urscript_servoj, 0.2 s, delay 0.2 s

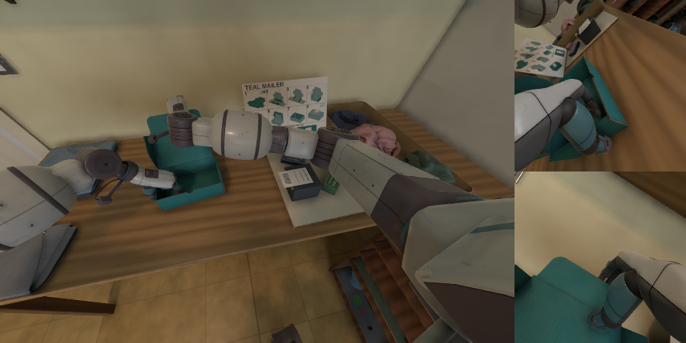R joints 92 27 -72 98 -6 -74 77, 914 -16 195, 62 -6 -78, 78 -8 63, 73, tips 21 12 153, 30 105 155, 6 105 155. L joints 98 49 -84 102 91 -54 -51, 697 126 26, 18 9 -98, 6 99 10, 32, tips 21 -19 153, 22 -88 153, 9 -55 79. Torso joints 403. Base. Camera 214 -33 591, 60 -27 -75, -42 -91 0
servoj([1.6068, 0.4757, -1.2500, 1.7146, -0.1088, -1.2889, 1.3509]) # right
rq_move(98) # right
set_thumb([0.021, 0.012, 0.153]) # right
set_index([0.030, 0.105, 0.155]) # right
set_middle([0.006, 0.105, 0.155]) # right
servoj([1.7086, 0.8536, -1.4576, 1.7737, 1.5865, -0.9480, -0.8897]) # left
rq_move(185) # left
set_thumb([0.021, -0.019, 0.153]) # left
set_index([0.022, -0.088, 0.153]) # left
set_middle([0.009, -0.055, 0.079]) # left
set_torso([0.403])
set_base([0.000, 0.000, 0.0000])

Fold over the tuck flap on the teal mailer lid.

servoj([1.5357, 0.4913, -1.3227, 1.7401, -0.4157, -1.2712, 1.4992]) # right
rq_move(53) # right
set_thumb([0.021, -0.007, 0.152]) # right
set_index([0.030, 0.109, 0.155]) # right
set_middle([0.006, 0.109, 0.154]) # right
servoj([1.7071, 0.8415, -1.4748, 1.7594, 1.5571, -0.9541, -0.8779]) # left
rq_move(218) # left
set_thumb([0.022, -0.029, 0.152]) # left
set_index([0.022, -0.086, 0.153]) # left
set_middle([0.009, -0.056, 0.080]) # left
set_torso([0.402])
set_base([0.000, 0.000, -0.0001])
